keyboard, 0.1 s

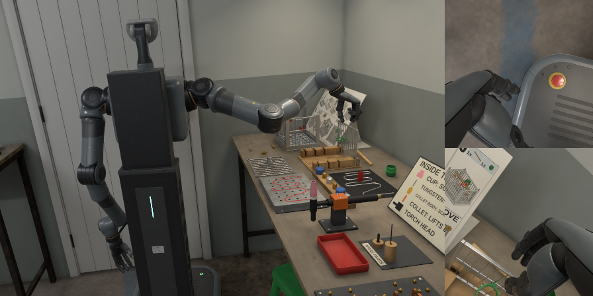R 518 427 1533, 0 100 0, 99 0 11, 27, tips 17 25 124, 25 68 125, 6 68 124, -13 40 67. L -509 1041 1454, 64 65 -40, 47 -75 -47, 96, tips 17 13 122, 29 -106 123, 6 -107 125, -18 -107 121. Base. Camera 1440, -2 32 95, 100 7 0

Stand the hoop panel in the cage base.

R> f7 x9 index 0 -2 0 middle 0 -1 0
